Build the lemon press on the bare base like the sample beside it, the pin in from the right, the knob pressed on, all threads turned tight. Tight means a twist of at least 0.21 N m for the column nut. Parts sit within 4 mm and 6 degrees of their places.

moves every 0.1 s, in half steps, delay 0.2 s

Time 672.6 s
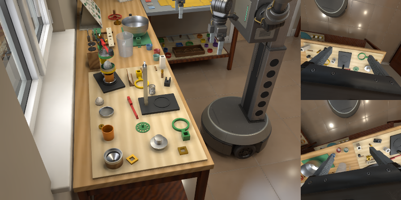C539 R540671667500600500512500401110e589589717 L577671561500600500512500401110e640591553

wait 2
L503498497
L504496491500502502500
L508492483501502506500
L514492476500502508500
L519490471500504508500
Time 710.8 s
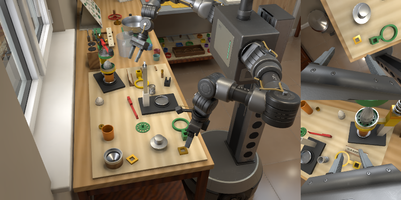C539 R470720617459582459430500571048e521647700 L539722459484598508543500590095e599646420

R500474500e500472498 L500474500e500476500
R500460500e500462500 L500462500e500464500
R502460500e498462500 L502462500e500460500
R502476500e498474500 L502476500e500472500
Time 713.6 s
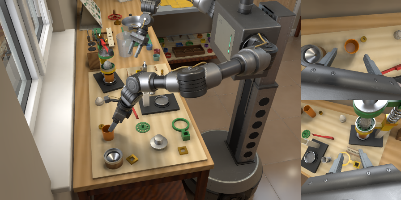C539 R470713617459582459430500571048e521639700 L449734494452587508516500599081e534650462

L496504499
hold
hold
hold
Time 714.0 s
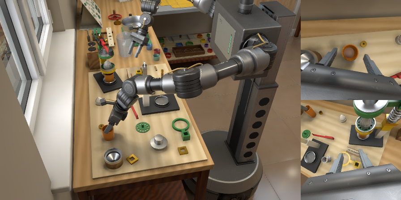C539 R470712617459582459430500571048e521639700 L445737495450587508515500599081e532654466

L494524501500500500494
L487546501
L485552501
L488540499
L496522501
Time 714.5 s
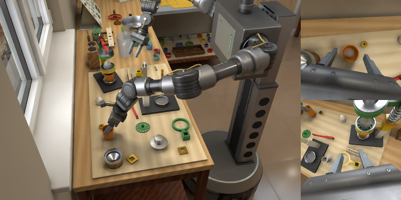C539 R470712617459582459430500571048e521639700 L443743496451587508515500599075e531659469

hold
hold
hold
hold
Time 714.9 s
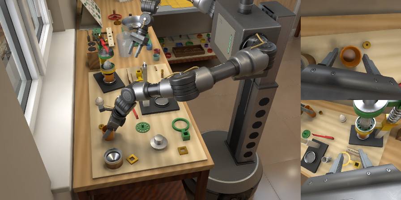C539 R470712617459582459430500571048e521639700 L442747496451587508515500599075e530661471

L498500500500500500477
hold
hold
hold
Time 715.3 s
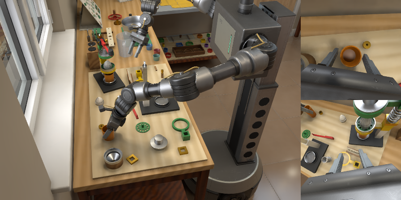C539 R470712617459582459430500571048e521639700 L442747496451587508515500599075e530661471

hold
hold
L507488497500502500500
L518470492498504500495
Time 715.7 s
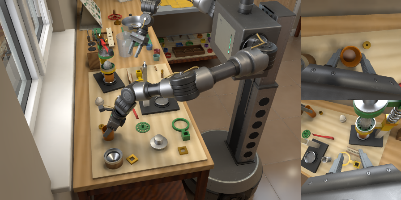C539 R470712617459582459430500571048e521639700 L442747496450587508515500599057e530661471

L546452486498510500500
Re500500500 L583446486498518498500e547444418
L614450495499526496500e564442406
L630456513499532494500e567448415
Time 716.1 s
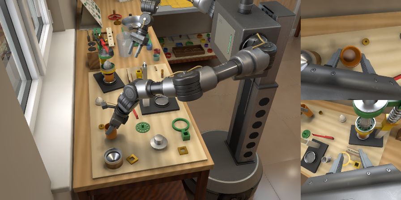C539 R470713617459582459430501571048e521639700 L448740494451587509519501598057e533657465

L631462536499536494500e558460433
L626468557499540494500e546466453
L623474573499542496500e531476470
L618480584501542496500e518480486
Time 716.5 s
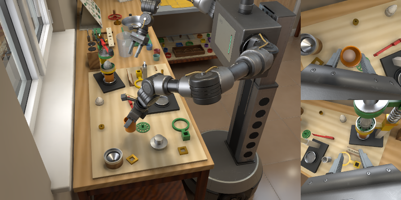C539 R470712617459582459430500571048e521639700 L473732498456588518540501592057e545647449

L610486593502542498500e504486499
L602492603502544498500
L591498613502544498500
L581504621504540501500
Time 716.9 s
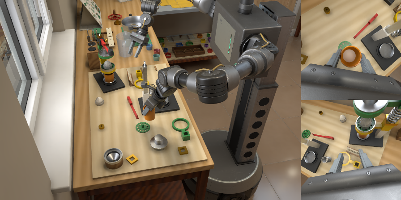C539 R470712617459582459430500571048e521639700 L498728517465589531567500574057e549642445

L566510626504538501500
L545518625503534503500e437518578
L525522616503528503500
L507522596503520503500
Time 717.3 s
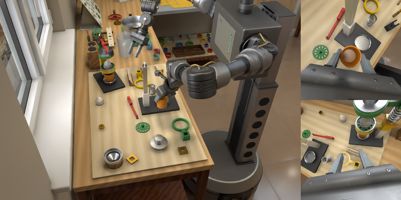C539 R470712617459582459430500571048e521639700 L511729539473588540583500556057e542644453

L495520567504514501500
L490518543502508500500
L493516523502504500500
L498514510
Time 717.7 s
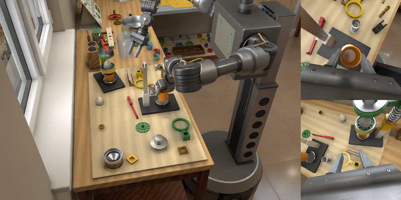C539 R470713617459582459430500571048e521639700 L512734556478587545590500544057e532648467

L500512502
hold
hold
hold
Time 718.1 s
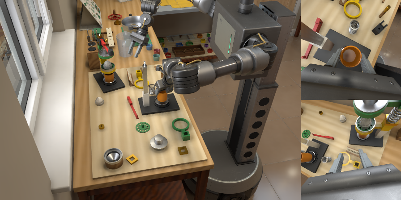C539 R470712617459582459430500571048e521639700 L511736558478586545590500543057e530652470

L500504498500500502500
L498508498
L498516500502500502500
L500520500
L500522500
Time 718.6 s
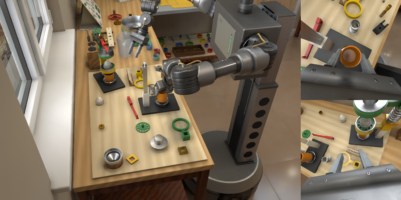C539 R470712617459582459430500571048e521639700 L511737558477586545590501544057e530653469

L500518500
L500512500
hold
hold
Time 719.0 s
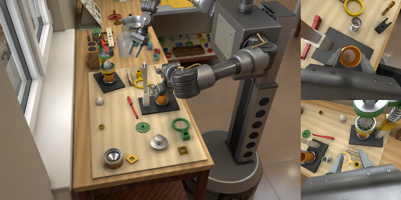C539 R470712617459582459430500571048e521639700 L511742558477586546590501544057e531657469

L500488500
L500476500
L500470502e497468503
L502478500
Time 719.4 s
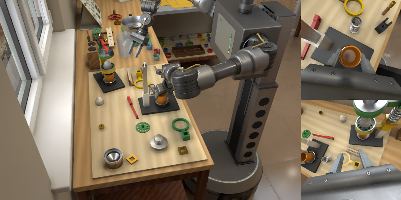C539 R470712617459582459430500571048e521639700 L511741558477586546590501544057e531657469

hold
hold
L500498500
hold
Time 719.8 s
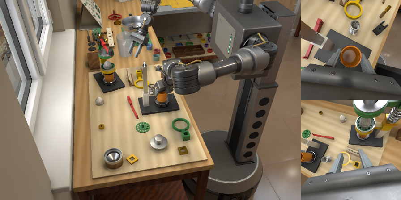C539 R470712617459582459430500571048e521639700 L511737558477586546590501544057e530652469

hold
hold
L500502500
L500504500502500498500
hold
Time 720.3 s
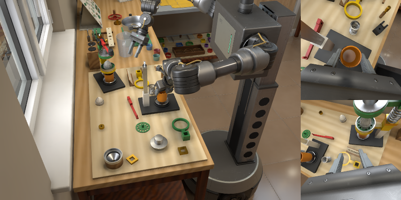C539 R470712617459582459430500571048e521639700 L511736558477586546590501544057e530652469

hold
hold
L500504500
L500508500
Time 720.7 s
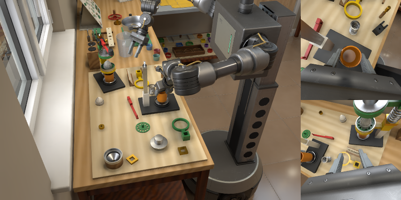C539 R470712617459582459430500571048e521639700 L511737558477585547590500544057e531653469

L500516500
L500520500
L500522500
L500520500
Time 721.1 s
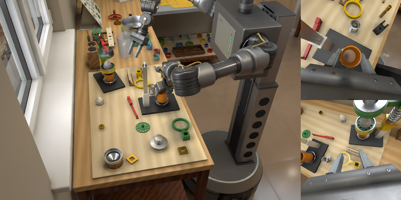C539 R470712617459582459430500571048e521639700 L511739558478585547590500544057e531654469

hold
hold
hold
hold
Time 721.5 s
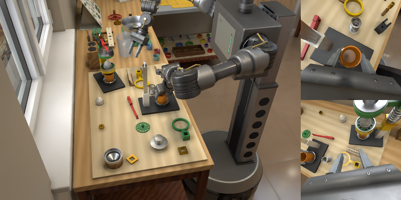C539 R470712617459582459430500571048e521639700 L511742559477585547590500544057e531657469

L500492498
L500478498
L500470502
L502476502
L502486500
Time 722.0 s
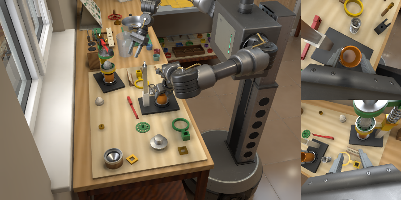C539 R470713617459582459430500571048e521639700 L511740558477585547590500544057e531655469

hold
hold
L500500500
hold
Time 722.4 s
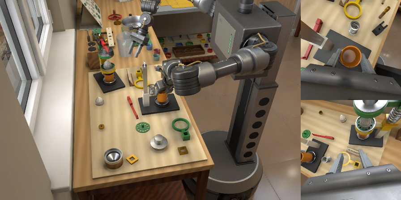C539 R470712617459582459430500571048e521639700 L511737559477585547590500544057e531653469

L500502500
L500508500502500500500
L500514500
L500520498
L500522498
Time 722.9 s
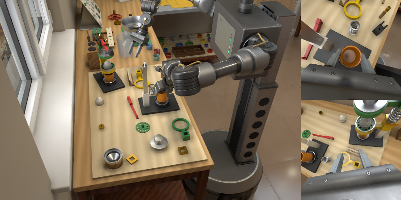C539 R470712617459582459430500571048e521639700 L511737559477585547590500544057e531654468

L500522500
L500516500
L500508500
hold
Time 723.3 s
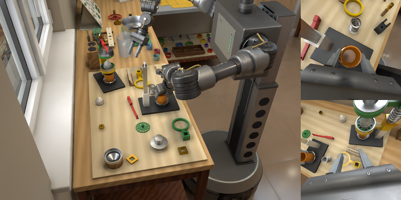C539 R470712617459582459430500571048e521639700 L511742558477585547590500544057e531658468

hold
L500492500
L500478500500500500500
L500470502
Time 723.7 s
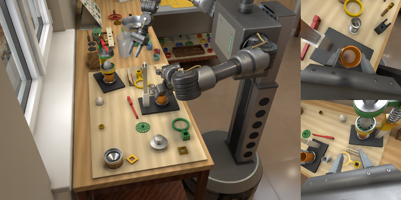C539 R470712617459582459430500571048e521639700 L511742558477585548590500544057e531658468

L502476500
hold
hold
hold
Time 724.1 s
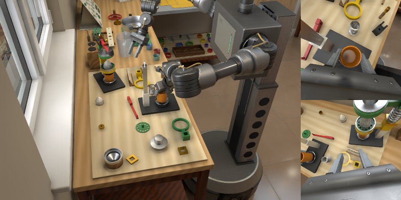C539 R470712617459582459430500571048e521639700 L511737559477585548590500544057e531655468

L500502498
L500508498
L500514498e500508500
L500520500e498512500
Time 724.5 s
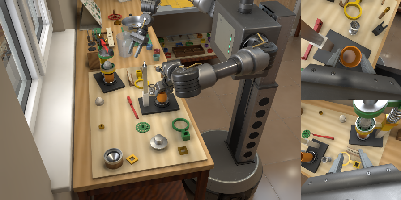C539 R470712617459582459430500571048e521639700 L511737558477585548590500544057e531654468

L500522500e500516502
L500520500e500516500
L500512500e500512498
Le500506498
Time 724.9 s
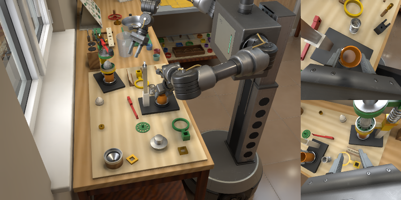C539 R470712617459582459430500571048e521639700 L511742558477585548590500544057e531657468

L500506498500500500500
hold
hold
L500492498
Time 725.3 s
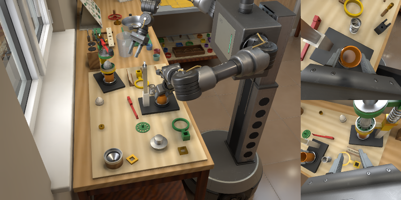C539 R470712617459582459430500571048e521639700 L511742559477584548590500543057e531658468

L500478500
L500470502
L502476502
L502488500
